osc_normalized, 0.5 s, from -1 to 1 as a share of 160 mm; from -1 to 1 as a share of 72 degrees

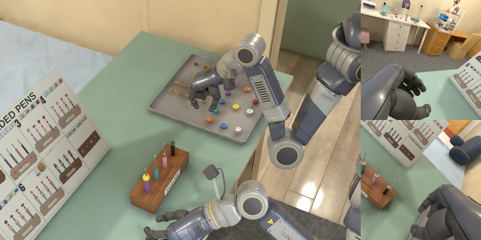R 448 -201 181, -3 0 -100, 98 -18 -3, 14, tips 15 26 125, 15 68 126, 6 43 74, -10 40 66, -21 39 59. L 526 191 160, 73 -37 -57, -45 -89 0, 25, tips 15 -27 124, 21 -66 125, 4 -67 125, -12 -67 122, -27 -69 109. Base. Camera 393 808 1111, 9 -71 -70, -99 -12 0

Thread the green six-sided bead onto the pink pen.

[-0.380, -0.605, -0.241, -0.003, -0.007, -0.166, 0.69, 0.000, 0.000, 0.000, 0.000, 0.000, 0.000, 0.000, 0.000, 0.000, 0.000, 0.000, 0.000, 0.000, 0.000, 0.000, 0.000, 0.000, 0.000, 0.000, 0.000, 0.000, 0.48, 0.000, 0.000, 0.000, 0.000, 0.000, 0.000, 0.000, 0.000, 0.000, 0.000, 0.000, 0.000, 0.000, 0.000, 0.000, 0.000, 0.000, 0.000]
